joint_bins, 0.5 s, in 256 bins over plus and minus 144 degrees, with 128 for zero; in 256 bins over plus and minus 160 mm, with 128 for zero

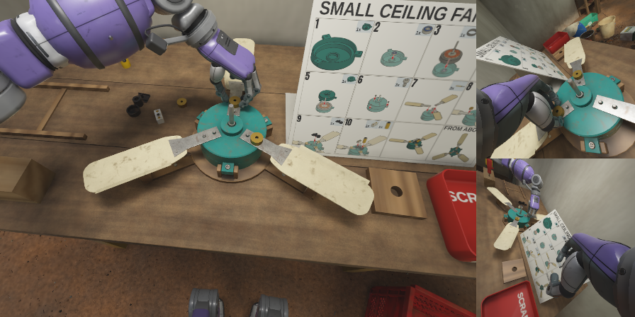R joints 96 104 -45 106 123 -80 -33, 364 -416 323, 0 0 -100, 74 67 0, 16, tips 17 25 106, 17 69 108, 6 44 74, -10 40 66. L joints 96 35 -72 88 99 -70 -50, 511 50 95, 0 1 -100, 9 100 1, 24, tips 15 -28 124, 24 -67 126, 6 -67 124, -10 -40 60. Torso joints 408. Base. Head 6 61. Camera 159 6 469, 48 5 -88, 10 -100 0

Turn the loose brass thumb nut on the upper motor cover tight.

128 128 128 128 128 128 128 43 128 128 128 128 128 128 128 128 128 128 128 128 121 132 131 148 88 128 193 58 128 125 129 128 133 128 129 131 129 128 128 133 129 128 128 128 128 128
